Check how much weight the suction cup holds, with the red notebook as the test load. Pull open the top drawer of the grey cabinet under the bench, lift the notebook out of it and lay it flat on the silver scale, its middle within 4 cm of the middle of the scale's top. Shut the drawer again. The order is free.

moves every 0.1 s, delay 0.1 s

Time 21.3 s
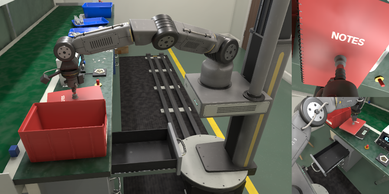C532 R432618440501600501427500569000e517559461

R491511499
R496505499
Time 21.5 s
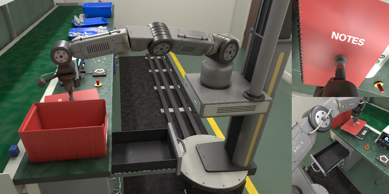C532 R429621440500600500427500569000e514566463

hold
R500499500
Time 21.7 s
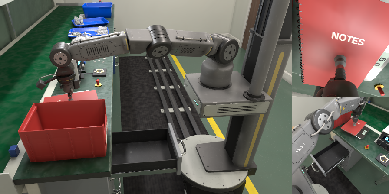C532 R428623440500600500427500569000e512569464

hold
hold
R500501500
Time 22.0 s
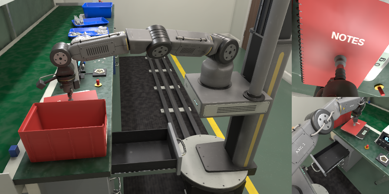C532 R428623440500600500427500569000e512569464

R500503500
R500505500
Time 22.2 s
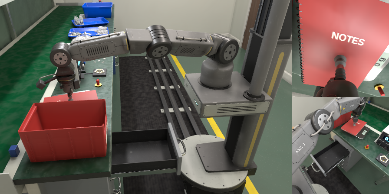C532 R428623440500600500427500569000e512570464

R500505500
R500505500
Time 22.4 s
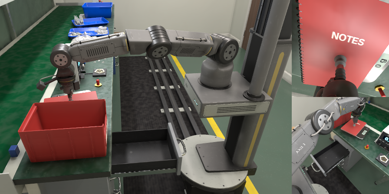C532 R428624440500600500427500569000e512570464

R500504501
R500504500
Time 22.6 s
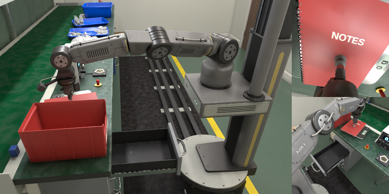C532 R428626440500600500427500569000e512570464

R500505500
R501507500
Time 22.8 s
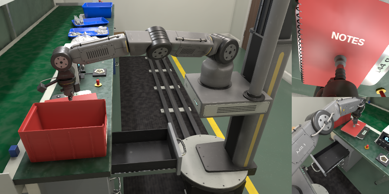C532 R428626440500600500427500569000e512571464

R500499500
hold
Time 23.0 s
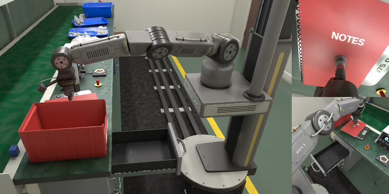C532 R428626440500600500427500569000e512570464

hold
hold
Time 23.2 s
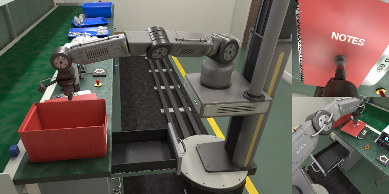C532 R428626440500600500427500569000e512571464

hold
hold
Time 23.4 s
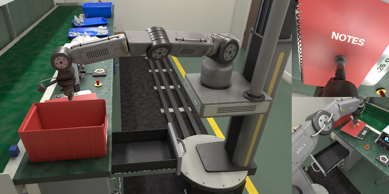C532 R428626440500600500427500569000e512571464

R501500500500500500530
hold
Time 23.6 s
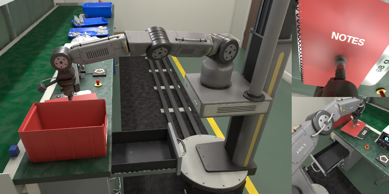C532 R428626440500600500427500569000e512571464

hold
hold
